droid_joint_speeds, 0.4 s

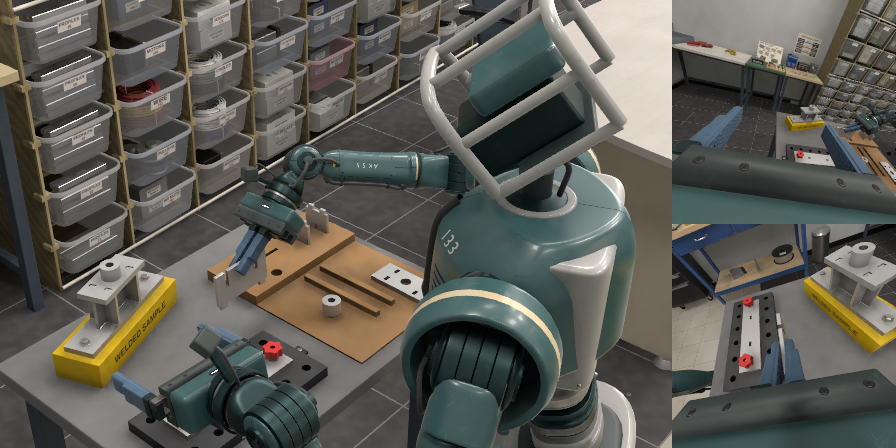R joints 40 51 -40 96 -81 60 -44, 521 -172 143, 28 76 -59, 92 -38 -5, 5. L joints 7 34 43 139 -100 81 -5, 395 317 363, 87 -46 -18, -46 -89 3, 110. Torso joints 420. Base. Camera -78 1122 1124, 27 -80 -54, -95 -31 0

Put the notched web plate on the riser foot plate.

[0.08, -0.27, -0.31, 0.42, -0.69, -0.23, 0.76, 1.00, 0.00, 0.00, 0.00, 0.00, 0.00, 0.00, 0.00, 0.00, 0.000, 0.000, 0.000, 0.000]
